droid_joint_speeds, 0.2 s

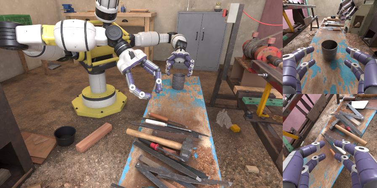R joints 145 45 -111 103 -107 59 6, 1004 -308 171, 71 8 -70, -33 -84 -43, 33, tips 29 -29 234, 29 30 234, -29 30 234, -29 -30 235. L joints 115 69 -89 120 -73 26 -108, 827 216 101, 48 -78 -40, -85 -52 0, 124, tips 29 75 235, 29 -75 234, -29 -75 234, -29 75 235. Torso joints 40. Camera 1476 -883 537, -61 65 -45, 72 69 0

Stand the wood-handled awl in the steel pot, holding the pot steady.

[0.03, 0.02, -0.31, 0.24, -0.75, -0.25, -0.19, 0.83, 0.000, 0.000, 0.000, 0.000, 0.000, 0.000, 0.000, 0.000, 0.000, 0.000, 0.000, 0.000, -0.02, 0.00, -0.01, 0.00, 0.00, -0.01, -0.01, 0.38, 0.000, 0.000, 0.000, 0.000, 0.000, 0.000, 0.000, 0.000, 0.000, 0.000, 0.000, 0.000, 0.006]
